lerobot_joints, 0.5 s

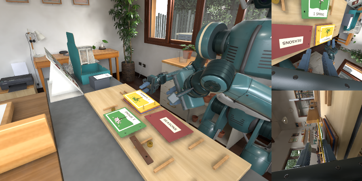R joints -45 27 29 117 -42 26 -18, 362 -394 63, 97 26 -4, -1 -14 -99, 30. L joints 64 17 -58 91 -85 73 50, 446 -87 173, -15 -75 -65, -13 -63 76, 30. Torso joints 432. Base. Camera 809 232 423, -49 -76 -43, -84 55 -1
{"right_j1.pos": -44.6, "right_j2.pos": 27.4, "right_j3.pos": 29.4, "right_j4.pos": 116.7, "right_j5.pos": -42.0, "right_j6.pos": 25.8, "right_j7.pos": -18.4, "right_grip.pos": 27, "left_j1.pos": 63.7, "left_j2.pos": 17.4, "left_j3.pos": -57.7, "left_j4.pos": 90.6, "left_j5.pos": -85.2, "left_j6.pos": 72.7, "left_j7.pos": 50.3, "left_grip.pos": 27, "t1.pos": 432.5, "forward.pos": 0.0, "left.pos": 0.0, "turn_left.pos": 0.0}

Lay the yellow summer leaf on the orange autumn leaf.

{"right_j1.pos": -55.5, "right_j2.pos": 37.1, "right_j3.pos": 31.7, "right_j4.pos": 121.4, "right_j5.pos": -40.3, "right_j6.pos": 16.9, "right_j7.pos": -6.7, "right_grip.pos": 27, "left_j1.pos": 63.0, "left_j2.pos": 15.8, "left_j3.pos": -59.4, "left_j4.pos": 88.3, "left_j5.pos": -90.0, "left_j6.pos": 68.1, "left_j7.pos": 54.1, "left_grip.pos": 27, "t1.pos": 432.5, "forward.pos": 0.0, "left.pos": 0.0, "turn_left.pos": 0.0}
